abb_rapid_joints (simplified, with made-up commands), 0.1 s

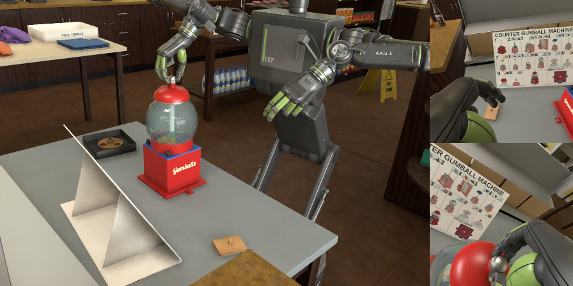R joints 122 48 -108 127 75 -90 103, 434 -200 374, -1 1 -100, 89 -45 -1, 16, tips 15 32 124, 24 63 126, 5 63 125, -10 41 56, -22 41 51. L joints 112 74 -110 142 64 -49 90, 380 146 341, -1 -51 -86, -100 0 1, 70, tips 15 -5 125, 24 -89 125, 6 -89 125, -10 -41 66, -21 -39 60. Torso joints 429. Base. Camera 1319 616 722, -73 -53 -43, -60 80 5
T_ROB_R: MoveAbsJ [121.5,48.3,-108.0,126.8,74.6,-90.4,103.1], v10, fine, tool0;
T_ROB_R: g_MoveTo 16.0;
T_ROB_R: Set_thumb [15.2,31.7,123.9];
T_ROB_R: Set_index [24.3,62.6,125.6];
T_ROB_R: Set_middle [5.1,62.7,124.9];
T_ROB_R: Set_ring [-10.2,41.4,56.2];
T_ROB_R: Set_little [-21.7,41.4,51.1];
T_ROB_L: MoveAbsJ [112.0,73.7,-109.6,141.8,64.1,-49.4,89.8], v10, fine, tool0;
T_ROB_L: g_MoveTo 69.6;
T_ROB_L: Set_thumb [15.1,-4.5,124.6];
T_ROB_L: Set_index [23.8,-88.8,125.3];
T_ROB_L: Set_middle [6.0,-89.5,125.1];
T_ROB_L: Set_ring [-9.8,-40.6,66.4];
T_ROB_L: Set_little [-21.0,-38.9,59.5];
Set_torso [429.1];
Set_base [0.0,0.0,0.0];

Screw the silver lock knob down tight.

T_ROB_R: MoveAbsJ [123.3,37.2,-112.2,118.4,85.4,-101.3,129.6], v500, fine, tool0;
T_ROB_R: g_MoveTo 1.3;
T_ROB_R: Set_thumb [18.9,57.8,113.7];
T_ROB_R: Set_index [21.3,47.1,120.0];
T_ROB_R: Set_middle [5.6,51.6,119.1];
T_ROB_R: Set_ring [-10.1,43.3,55.4];
T_ROB_R: Set_little [-21.2,41.0,51.5];
T_ROB_L: MoveAbsJ [111.9,73.6,-109.6,141.8,64.0,-49.4,89.9], v10, fine, tool0;
T_ROB_L: g_MoveTo 69.4;
T_ROB_L: Set_thumb [15.3,-4.7,124.6];
T_ROB_L: Set_index [23.4,-87.8,125.4];
T_ROB_L: Set_middle [6.0,-89.7,125.1];
T_ROB_L: Set_ring [-9.8,-40.7,66.4];
T_ROB_L: Set_little [-21.6,-38.6,59.6];
Set_base [0.1,-0.1,0.0];
